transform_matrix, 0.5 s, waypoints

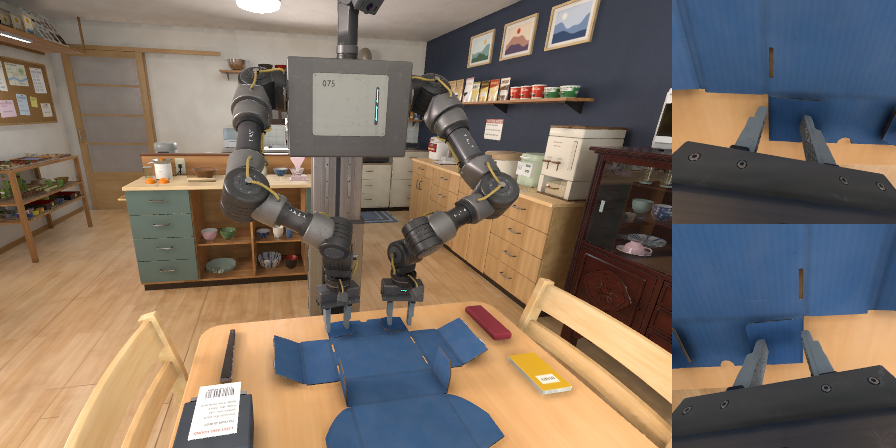R 349 -58 734, 0 0 -100, 22 -98 0, 44. L 344 122 734, 0 0 -100, -14 -99 0, 44. Base. Camera 1139 -186 1290, -94 14 -31, 14 99 2
right matrix: 0.977 0.215 -0.002 0.349 0.215 -0.977 0.004 -0.058 -0.001 -0.004 -1.000 0.734; gripper: 0.044
left matrix: 0.989 -0.145 0.005 0.344 -0.145 -0.989 0.000 0.122 0.005 0.000 -1.000 0.734; gripper: 0.044
base: 0.000 0.000 0.000

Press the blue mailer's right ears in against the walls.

right matrix: 0.893 0.450 -0.001 0.358 0.450 -0.893 0.007 -0.102 0.002 -0.007 -1.000 0.802
left matrix: 0.919 -0.395 0.001 0.350 -0.395 -0.919 0.003 0.166 0.000 -0.003 -1.000 0.801
